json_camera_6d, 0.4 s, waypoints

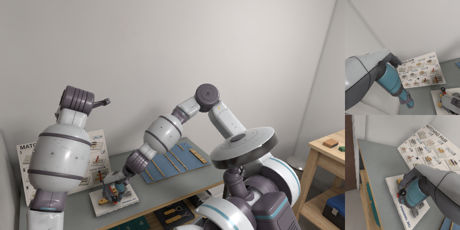R -276 394 1105, -4 92 40, -94 -17 29, 18, tips 18 38 152, 35 74 154, 9 79 155. L -382 70 894, -14 79 60, 70 51 -51, 119, tips 22 14 152, 30 -130 154, 6 -130 154. Base. Camera 884, 3 -92 -40
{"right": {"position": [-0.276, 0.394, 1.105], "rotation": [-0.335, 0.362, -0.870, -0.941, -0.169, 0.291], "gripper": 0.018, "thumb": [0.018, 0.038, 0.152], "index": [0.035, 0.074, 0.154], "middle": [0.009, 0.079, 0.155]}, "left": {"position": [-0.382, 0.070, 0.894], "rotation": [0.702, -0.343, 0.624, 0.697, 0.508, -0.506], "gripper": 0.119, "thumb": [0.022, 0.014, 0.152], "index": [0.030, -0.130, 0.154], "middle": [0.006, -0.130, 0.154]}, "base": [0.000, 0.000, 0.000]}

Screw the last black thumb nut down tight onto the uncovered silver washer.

{"right": {"position": [-0.274, 0.391, 1.106], "rotation": [-0.377, 0.357, -0.855, -0.925, -0.185, 0.331], "gripper": 0.003, "thumb": [0.031, 0.068, 0.141], "index": [0.031, 0.061, 0.149], "middle": [0.008, 0.060, 0.146]}, "left": {"position": [-0.381, 0.070, 0.895], "rotation": [0.698, -0.343, 0.628, 0.702, 0.501, -0.506], "gripper": 0.119, "thumb": [0.022, 0.014, 0.152], "index": [0.030, -0.130, 0.154], "middle": [0.006, -0.130, 0.154]}, "base": [-0.001, 0.000, 0.000]}
